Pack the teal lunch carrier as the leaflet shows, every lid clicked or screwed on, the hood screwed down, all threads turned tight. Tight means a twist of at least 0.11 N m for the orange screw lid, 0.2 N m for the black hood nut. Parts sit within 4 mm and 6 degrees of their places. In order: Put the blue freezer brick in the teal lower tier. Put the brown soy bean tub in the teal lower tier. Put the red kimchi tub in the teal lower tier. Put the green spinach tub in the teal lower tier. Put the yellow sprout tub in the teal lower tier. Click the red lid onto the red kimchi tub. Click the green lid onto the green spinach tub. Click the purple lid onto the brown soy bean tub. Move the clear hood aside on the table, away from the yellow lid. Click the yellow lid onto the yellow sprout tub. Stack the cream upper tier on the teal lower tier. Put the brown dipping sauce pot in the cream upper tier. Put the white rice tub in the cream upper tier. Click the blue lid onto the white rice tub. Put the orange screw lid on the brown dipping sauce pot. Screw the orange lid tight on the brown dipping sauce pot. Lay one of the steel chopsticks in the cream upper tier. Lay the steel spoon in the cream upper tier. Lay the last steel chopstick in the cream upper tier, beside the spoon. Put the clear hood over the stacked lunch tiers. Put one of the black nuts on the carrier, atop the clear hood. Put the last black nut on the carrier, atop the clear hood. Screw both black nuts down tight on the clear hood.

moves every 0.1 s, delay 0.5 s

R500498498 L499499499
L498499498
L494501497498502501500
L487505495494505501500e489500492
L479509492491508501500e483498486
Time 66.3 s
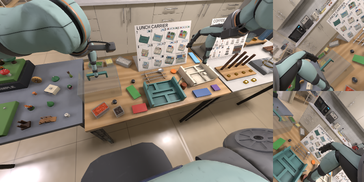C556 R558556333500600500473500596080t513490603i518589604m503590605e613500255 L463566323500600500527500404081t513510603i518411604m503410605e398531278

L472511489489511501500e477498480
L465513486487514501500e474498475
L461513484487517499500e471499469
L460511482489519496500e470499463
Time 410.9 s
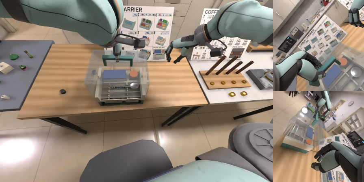C559 R542574332500600500411500545013t512526604i518552605m503552605e619525277 L486564324499600502502502400010t513473604i518451605m504450605e420498271

L499498499
L499498499501499501500
hold
L500498498500500500500
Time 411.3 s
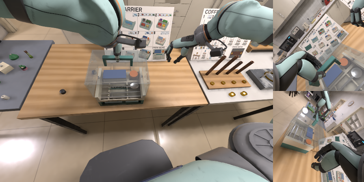C559 R542574332500600500411500545013t512526604i518552605m503552605e619525277 L486564324499600502505502400010t513473604i517451605m503451605e420498272

hold
hold
hold
L500497499500501500500
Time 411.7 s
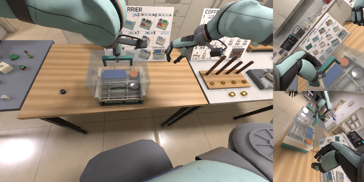C559 R542574332500600500411500545013t512526604i518552605m503552605e619525277 L485564324498600503507503400010t513474604i517451605m503451605e421497272

hold
L500498498499501499500
L500498498499501499500
hold
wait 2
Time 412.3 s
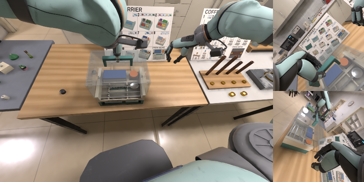C559 R542574332500600500411500545013t512526604i518552605m503552605e619525277 L486564324499600502506502400010t513474604i517451605m503451605e421497272

L499499499
L499500499
L499500498
L499500498
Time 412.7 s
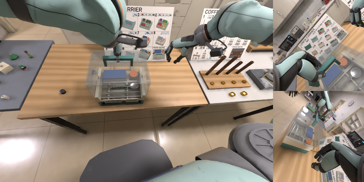C559 R542574332500600500411500545013t512526604i518552605m503552605e619525277 L486564324499600501505501400010t513474604i517451605m503451605e421498272

hold
L500499499
hold
hold
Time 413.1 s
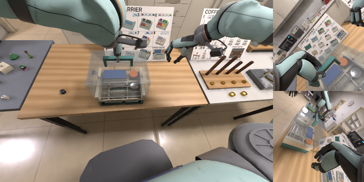C559 R542574332500600500411500545013t512526604i518552605m503552605e619525277 L486565324499600501505501400010t513474604i517451605m503451605e421498272

L499498498
hold
hold
L499500498
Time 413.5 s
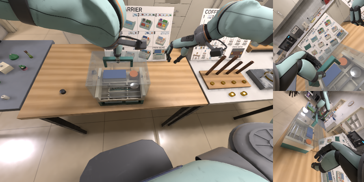C559 R542574332500600500411500545013t512526604i518552605m503552605e619525277 L486565324499600501505501400010t513474604i517451605m503451605e421498272

L499502498500501500500
L500503498
L500503498
L499504498
L499504498
L500503498499500500500
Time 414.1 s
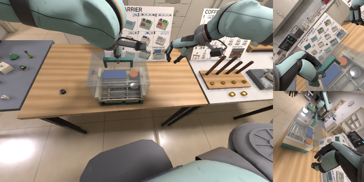C559 R542574332500600500411500545013t512526604i518552605m503552605e619525277 L486566324499600501505501400010t513474604i517451605m503451605e421498272

L500503498
L499503498
L499503499
L500503499
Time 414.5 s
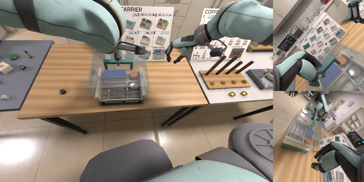C559 R542574332500600500411500545013t512526604i518552605m503552605e619525277 L486569323499600501504501400010t513474604i517451605m503451605e421500273

L500503498
L499504498
L499504498
L499503499
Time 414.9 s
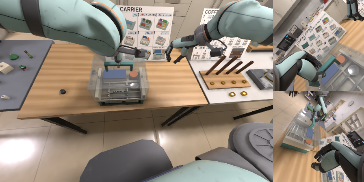C559 R542574332500600500411500545013t512526604i518552605m503552605e619525277 L486571323499600500504500400010t513474604i517451605m503451605e421501274

L499503499
L499504498
L500504498
L500503499
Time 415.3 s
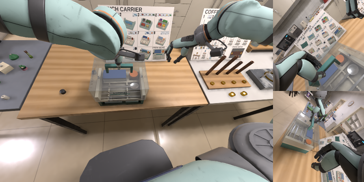C559 R542574332500600500411500545013t512526604i518552605m503552605e619525277 L486574323499600500504500400010t513474604i517451605m503451605e421502275

L499502499t501475489i500514494
L499503498
L499503498
L500503499
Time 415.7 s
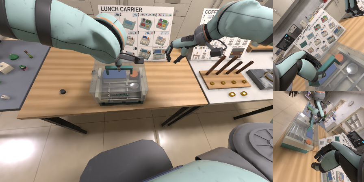C559 R542574332500600500411500545013t512526604i518552605m503552605e619525277 L486577323499600500504500400010t513474604i517451605m503451605e422503276

L500504499
L499504498
L499503498
L499503498
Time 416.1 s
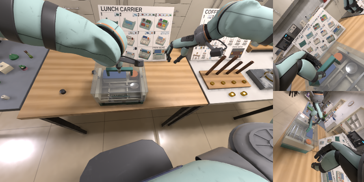C559 R542574332500600500411500545013t512526604i518552605m503552605e619525277 L486579323499600500504500400010t513474604i518451605m503451605e422505277

L500503498
L500503498
L499504499
L499504499
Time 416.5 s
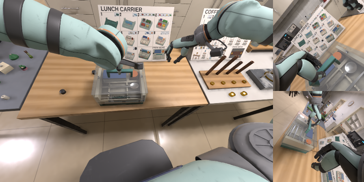C559 R542574332500600500411500545013t512526604i518552605m503552605e619525277 L486582323499600500505500400010t513474604i518451605m503451605e422506278

L499503498
L500503498
L500503498
L499503499
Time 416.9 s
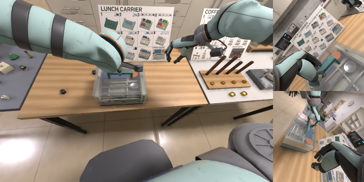C559 R542574332500600500411500545013t512526604i518552605m503552605e619525277 L486584323499600500504500400010t513474604i518451605m503451605e423508278

L500504499
L499498499
hold
hold
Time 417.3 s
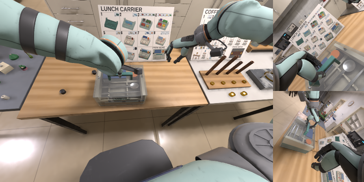C559 R542574332500600500411500545013t512526604i518552605m503552605e619525277 L486587323499600500504500400010t513474604i518451605m503451605e423509279

hold
hold
hold
L500498499
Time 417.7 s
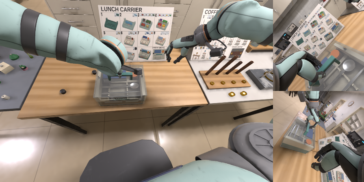C559 R542574333500600500411500545013t512526604i518552605m503552605e619525277 L486587323499600500504500400010t513474604i518451605m503451604e423510280

hold
L500498500
hold
L500498500t502474489
L499499500
L499500499
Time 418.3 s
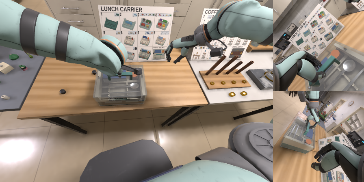C559 R542574332500600500411500545013t512526604i518552605m503552605e619525277 L486587323499600500504500400010t513474604i518451605m503451604e423510279

L499501498
L500502498
L500502499
L499502499
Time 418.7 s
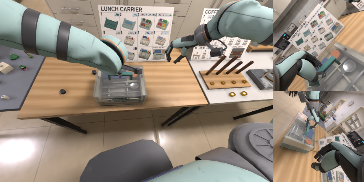C559 R542574332500600500411500545013t512526604i518552605m503552605e619525276 L486587324499600500504500400010t513474604i518451605m503451605e423510279

L499502498
L500502498
hold
L499497499
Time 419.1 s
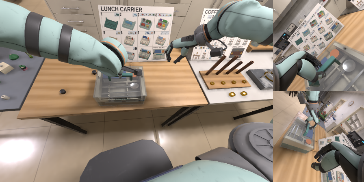C559 R542574332500600500411500545013t512526604i518552605m503552605e619525277 L486588324499600500504500400010t513474604i518451605m503451605e423511280

hold
L500498499
L500498498
hold
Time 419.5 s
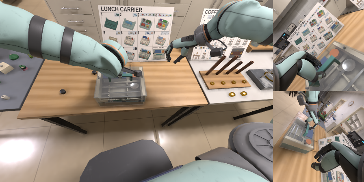C559 R542574332500600500411500545013t512526604i518552605m503552605e620525277 L486590324499600500504500400010t513474604i518451605m503451605e423512281

hold
L500499499t501484494i499508497m501506497
Lt500497500i500501500m500501500
Lt500501500i500499500m500499500
Lt500501500i500499500m500499500
